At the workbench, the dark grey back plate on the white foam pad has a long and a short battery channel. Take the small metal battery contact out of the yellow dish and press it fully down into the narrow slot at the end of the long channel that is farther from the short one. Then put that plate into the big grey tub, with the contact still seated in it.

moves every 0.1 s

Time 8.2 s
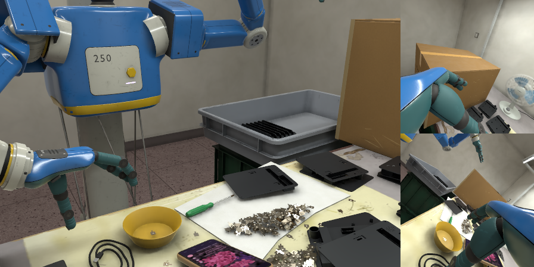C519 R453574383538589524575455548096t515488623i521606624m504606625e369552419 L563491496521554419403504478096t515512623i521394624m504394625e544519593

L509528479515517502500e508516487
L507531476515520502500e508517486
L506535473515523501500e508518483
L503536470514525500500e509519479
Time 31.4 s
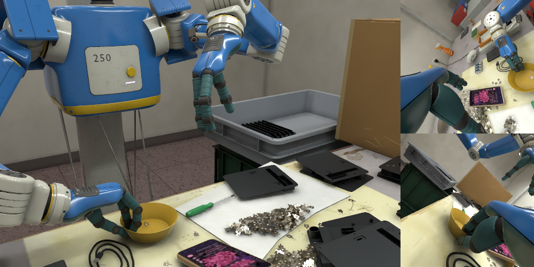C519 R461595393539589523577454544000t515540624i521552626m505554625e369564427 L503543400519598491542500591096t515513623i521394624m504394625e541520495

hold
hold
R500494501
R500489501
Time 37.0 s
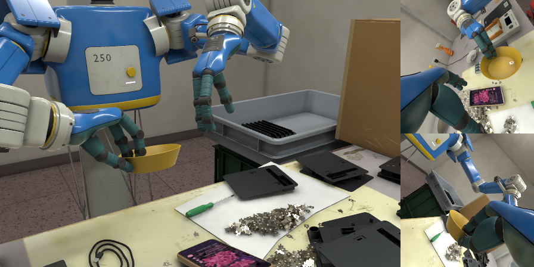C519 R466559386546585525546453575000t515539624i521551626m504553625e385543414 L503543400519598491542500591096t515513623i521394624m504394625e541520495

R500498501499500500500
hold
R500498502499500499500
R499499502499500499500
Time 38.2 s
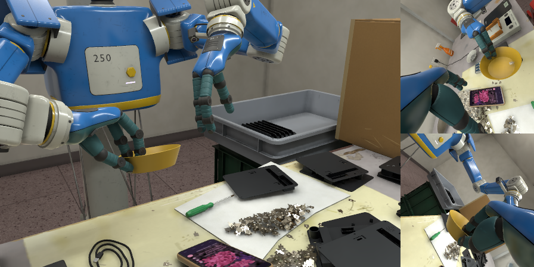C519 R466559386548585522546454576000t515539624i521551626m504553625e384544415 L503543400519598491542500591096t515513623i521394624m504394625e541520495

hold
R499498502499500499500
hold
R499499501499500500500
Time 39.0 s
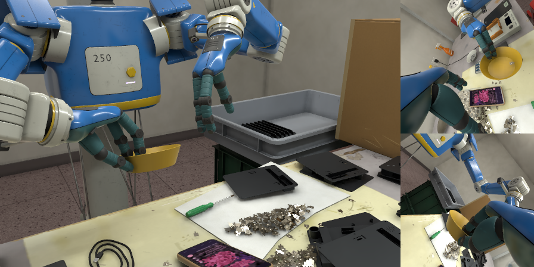C519 R466558386549585520545456578000t515539624i521551626m504553625e383545415 L503543400519598491542500591096t515513623i521394624m504394625e541520495

R500498501499500499500
hold
R499498502499500500500
R499498502499500500500t506522491
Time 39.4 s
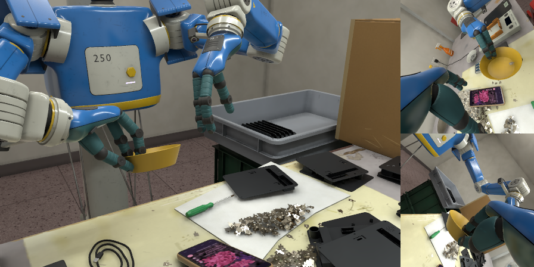C519 R466558386549585519545456578000t515539624i521551626m504553625e383545415 L503543400519598491542500591096t515513623i521394624m504394625e541520495

hold
hold
R500498501497501498500
R500497500495502496500
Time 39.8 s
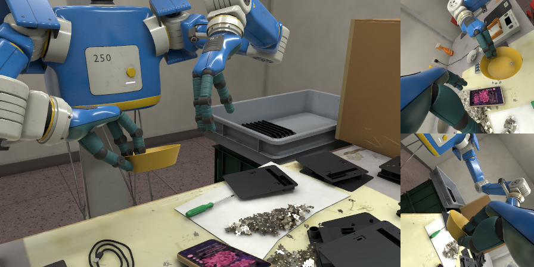C519 R466558386550585517545457579000t515539624i521551626m504553625e382545415 L503543400519598491542500591096t515513623i521394624m504394625e541520495

R499497500494503495500
R499497501494504495500
R499498501494503495500
R499498501494503495500
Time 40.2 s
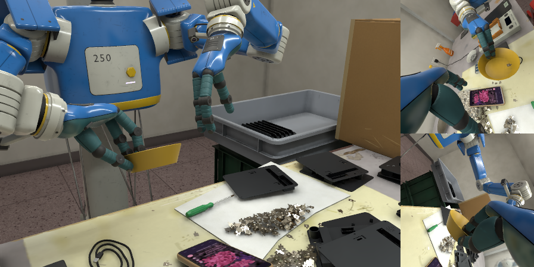C519 R466558385556582508546461580000t515539624i521551626m504553625e377548416 L503543400519598491542500591096t515513623i521394624m504394625e541520495

R499498500494503495500
R499498501494503495500
R500498501493503495500
R500498501493503495500
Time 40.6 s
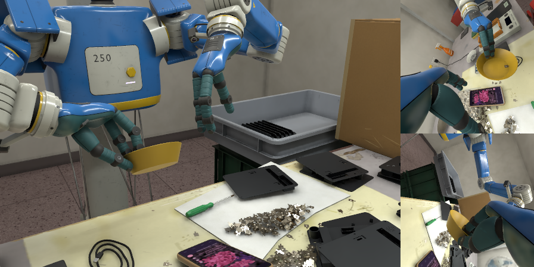C519 R466557385562579498547466581000t515539624i521551626m504553625e373551418 L503543400519598491542500591096t515513623i521394624m504394625e541520495

R500498500494503494500
R499498501494503495500
R499499501494504495500
R500498501494504495500
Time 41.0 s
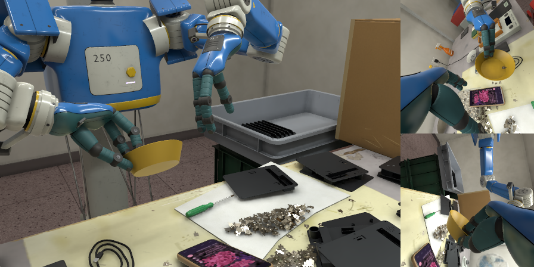C519 R466557384567574488548470582000t515539624i521551626m504553625e369554420 L503543400519598491542500591096t515513623i521394624m504394625e541520495

R500498501494503495500
R500499501495502496500
hold
R500499501499501499500
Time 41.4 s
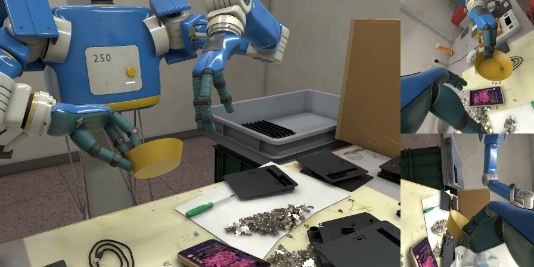C519 R466557384570569481550472582000t515539624i521551626m504553625e367556422 L503543400519598491542500591096t515513623i521394624m504394625e541520495

R500498501
hold
hold
Lm500501500
Li498500500m500515500
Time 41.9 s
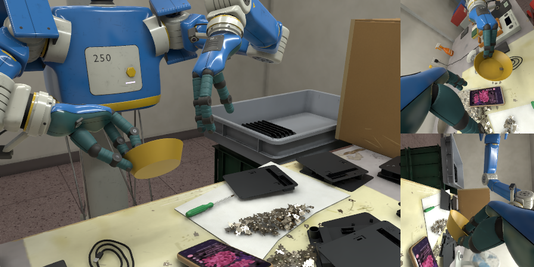C519 R466557384570569480550472582000t515539624i521551626m504553625e366556422 L503543400519598491542500591096t515513623i521394624m504394625e541520495

Li496500500m500547485
Li495500499m501555465
Lm502541453
Lm502517465
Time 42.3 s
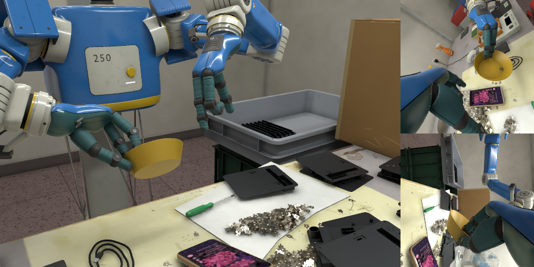C519 R466557384570569480550472582000t515539624i521551626m504553625e366556422 L503543400519598491542500591076t515513623i517395624m505447600e541520495

hold
hold
Lm500500498
Lm500500499
R500498501499500499500 L497500504499501498500t500488501i499519502
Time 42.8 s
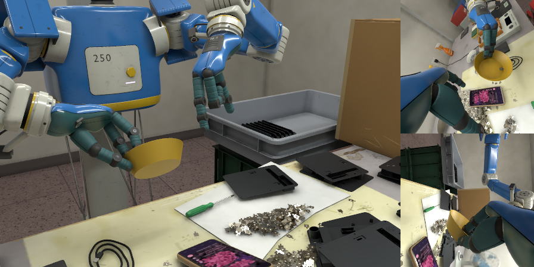C519 R466557384570569480550472582000t515539624i521551626m504553625e366556422 L503543400519598491542500591072t515513623i516394623m506456574e541520495

R501498501497499499500 L492501509496504494500
R501498501495499498500 L486503514494507491500t500486501i500516501
R501497501495500498500 L480505518492510488500t500487500i500513500
R500497501495500497500 L478507520491512486500t500487500i500512500
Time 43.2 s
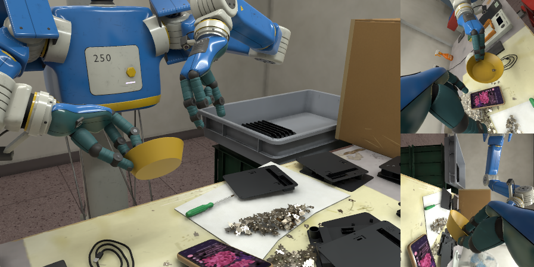C519 R467557383572566478549476584000t515539624i521551626m504553625e366557423 L498544404529594482550501586045t515496624i515416625m506456574e543521498

R500498500495500497500 L477507521490512486500t500488500i500512500
R500498500495500498500 L477507520491512486500t500489500i500512500
R500498500495499498500 L478508519492512485500t500490500i500505500
R500498501495499497500 L481508517493512485500t500491500i500505500
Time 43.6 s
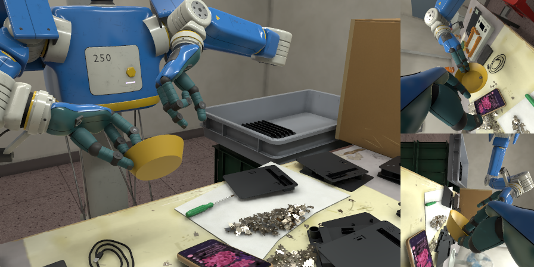C519 R467556383574562473548480586000t515539624i521551626m504553625e365557423 L490547411542583464564501576024t515482624i515430625m506456574e545523501

R500498501495500497500 L483508514495512485500i500501500
R501498501495500498500e502505503 L487507510498512484500t501495499i501510498m500500499
R501497500495500498500 L489507506500512483500t500497500i500502500m499500500
R501498500495499498500 L491507504502512482500t500495499i500505499m500500499
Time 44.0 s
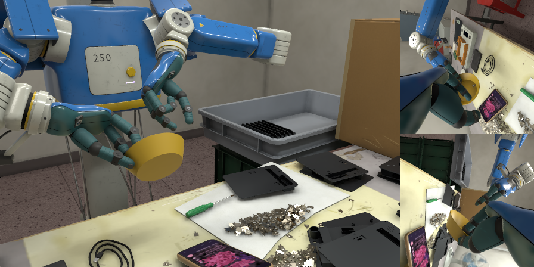C519 R467556382576557470547485587000t515539624i521551626m504553625e365559424 L485551415552570452575488565014t515475624i516436625m506456574e545522500

R500498500495500498500 L493508503502511482500t501485496i502513496m500500498
R500498501496500498500 L493507502502511482500t500498500i500502500m500500501
L493508502503511483500t500494499i500505499m500500499
L494508503503511483500t499507502i498490502m500500502e492488489
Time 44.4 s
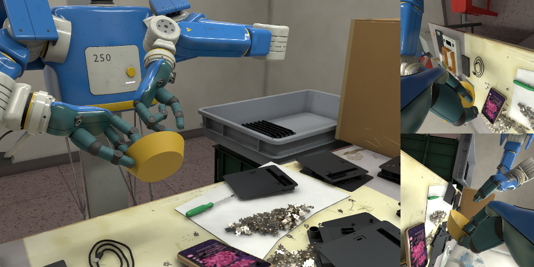C519 R467555382577554467546488588000t515539624i521551626m504553625e365560425 L482554415560557445579467552004t516468623i516441624m506457573e542519496

R500499501 L494508503503511482500i499492502m500500501
L494507503502512482500
L493508503502512483500
L494507503502511483500
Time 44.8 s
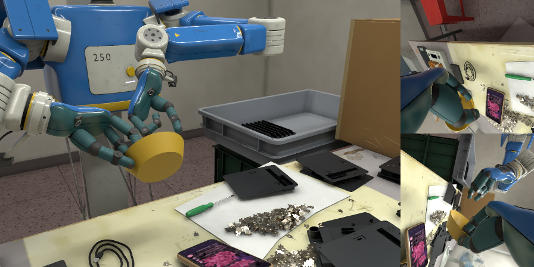C519 R467556382577554467546488588000t515539624i521551626m504553625e365560425 L480557415563543436575446537013t515473624i515434626m506456574e539515492

L495508503503511482500
L495508502503511482500
L495507501502511482500
L494507499502511483500
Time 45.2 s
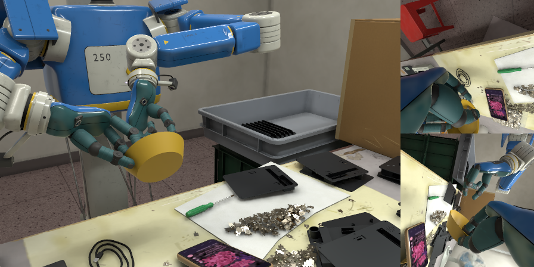C519 R467556382577554467546488588000t515539624i521551626m504553625e365560425 L477560415562529427564427525013t515473624i515434626m506456574e535512487

L494508497503511482500
L494507494503511482500
L495507492502511482500
L495506491502511483500
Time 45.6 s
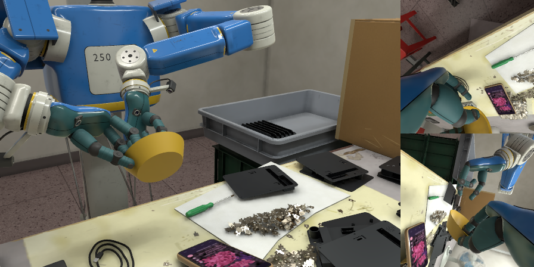C519 R467556382577554467546488588000t515539624i521551626m504553625e365560425 L475563412555517418546412513013t515473624i515434626m506456574e529509482

L495507490502511483500
L495506489502511482500
L495507490503511482500
L495506490503511483500
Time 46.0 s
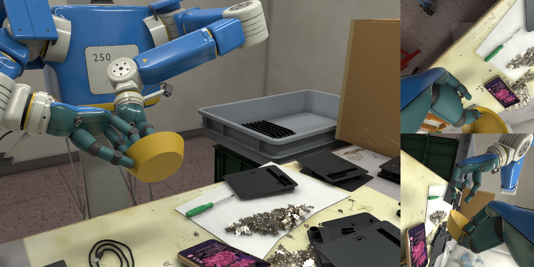C519 R467556382577554467546488588000t515539624i521551626m504553625e365560425 L472566407545506411524403505013t515473624i515434626m506456574e523507478

L495507490503511483500
L496505491502510484500
L497504493501508488500
L498501496501505492500
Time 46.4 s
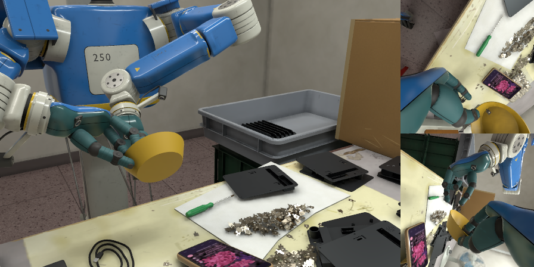C519 R467556382577554467546488588000t515539624i521551626m504553625e365560425 L470568403533500406503400501013t515473624i515434626m506456574e518505475

hold
L500499501
hold
hold
R500498501500499501500 L502498498t500496500i500504499
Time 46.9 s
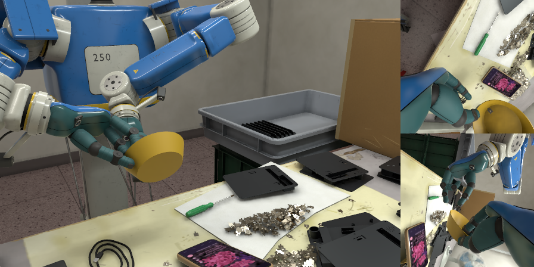C519 R467556382577554467546488588000t515539624i521551626m504553625e365560425 L469569402531500405500400500013t515473624i515434626m506456574e517505474

R500497501500499502500 L504498496t501494499i501507498m500500499
R501497501500499502500 L505498494t500496500i500503500m500500501
R501498501499499502500 L505498494t501494499i501506499m500500499
L504498494500499500500t500500501i500499501m500500501
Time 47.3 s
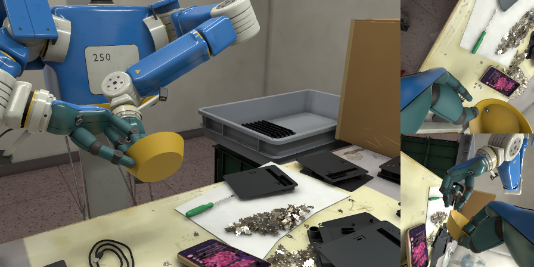C519 R467555382577556468545489589000t515539624i521551626m504553625e365558424 L471569400531500405500400500005t515468624i516439625m506457574e517505474

L504498494t500495499i500505499m500500499
L503498494t499502501i499497501m500500501
L504498494
Lt500503501
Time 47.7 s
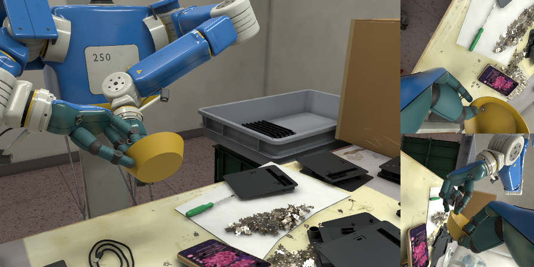C519 R467555382576556468545490589000t515539624i521551626m504553625e365558424 L472569397532500405500400500004t515467624i516439625m506457575e517505474

hold
hold
Lt500494500i501505500
hold
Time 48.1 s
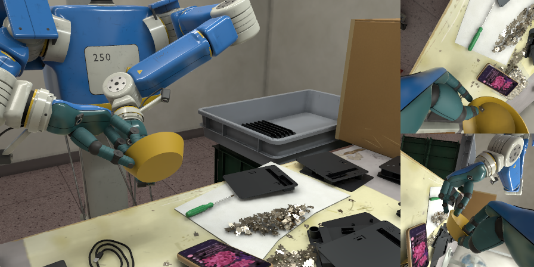C519 R467555382576556468545490589000t515539624i521551626m504553625e365558424 L473569396532500405500400500005t515467625i516439626m506456575e517505474

Lt500494500i501506500
Lt500494500i500506500
Lt500495500i500506500
Lt500498499i500504499m500500499
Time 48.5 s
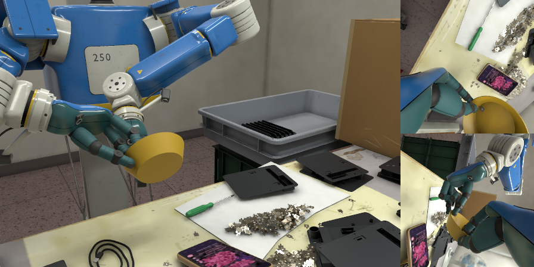C519 R467555382576556468545490589000t515539624i521551626m504553625e365558424 L473569396532500405500400500000t515461625i516445626m506456575e517505474

Lt500498498m500500498
Lt500497498m500500497
Li500501499m500500497
hold
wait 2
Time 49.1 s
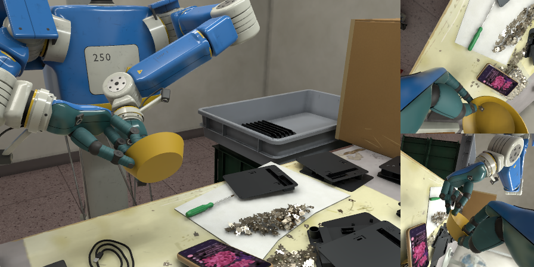C519 R467555382576556468545490589000t515540624i521551626m504553625e365558424 L473569396532500405500400500000t515461624i516446625m506456571e517505474

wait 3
R500497502499500500500 L500499501499500500500
R500497503498500499500 L500499501498500499500
R499497503497500498500 L500499501498500499500
R499498503496500498500t506524489i498484492m501493496 L501499502497500498500
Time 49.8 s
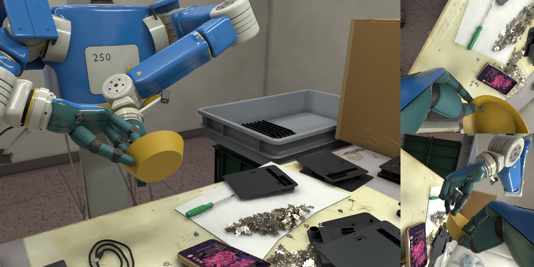C519 R467555382577554466545492589000t515540624i521551626m504553625e365559424 L472569396532498405499400502000t515461624i516446625m506456571e517505474

R499498504495500497500t506527487i498482491m501492495 L501499502496500498500
R499497505495500497500t506526488i497483492m501493496 L500500502496499498500
R498497505494500497500t504522490i496485493 L500499501496499498500
R498497505494500496500 L500499501496500497500
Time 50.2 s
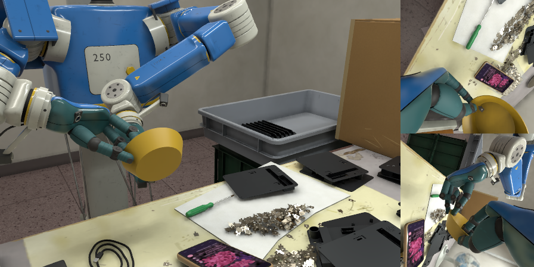C519 R466554383579548462544497590000t516540624i523551626m505554625e363560426 L473569396532491406496400508000t515461624i516445625m506456571e516507473

R498498505494500496500t505523490i497483492m500492496 L500499501495500497500
R498498505493500496500t505521491i497484493 L500500501495500497500
R498498505493500496500 L501500501495500497500
R498497505493500496500t506524489i500482492 L501500501495500498500
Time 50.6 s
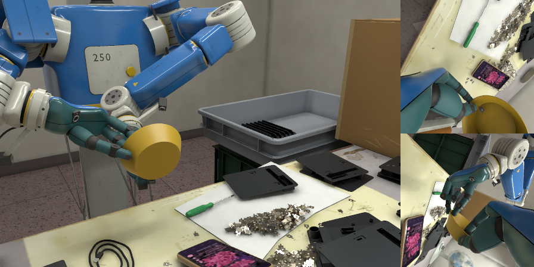C519 R466554385582540458545503589000t515540624i517552626m504554625e360563429 L473569396532484407492401514000t515461624i516445625m506456571e514509473

R498497505493500496500t507527487i502479490m500491495 L500500502495500498500t500498500i500503499m500500499
R498497506493500496500t507530485i501477489m500490495 L500500502495500497500
R498498505494500496500i498478489 L500499501496500497500
R499498504495500497500 L501499501496500498500
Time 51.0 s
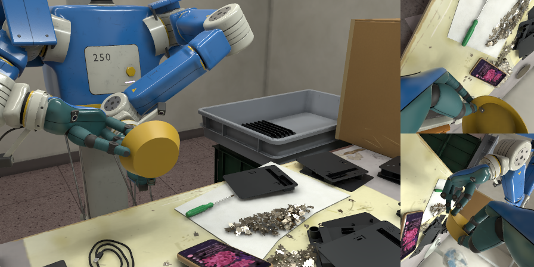C519 R465553386583531455545509589000t516540624i521551626m503553625e358565431 L473569396531477408488403521000t515461625i516446625m506456570e513510472

R499499504495500497500 L501499501496500498500
R499499504495500497500 L501500501497500498500
R499498504496500498500 L500499501497500499500
R499498503498500499500 L500498501498500499500
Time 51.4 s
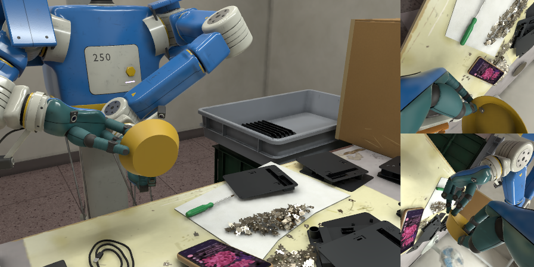C519 R464553387584526453545513588000t516540624i521551626m503553625e357567433 L473569396531472409487404525000t515461625i516446625m506456570e512512472

R500498503499500499500
hold
Rt505527487i498480491m501492496 L500499501
Rt506530485i498479489m501491495
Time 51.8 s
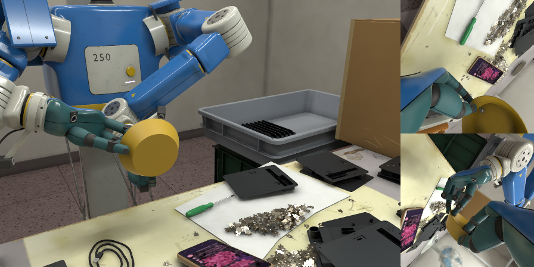C519 R464553387584525453545514588000t516540624i521551626m503553625e356568434 L473569396530472409486404525000t515461625i516446625m506456570e512512471

hold
Rm501490495
R500499501500500499500
L500498501500500499500
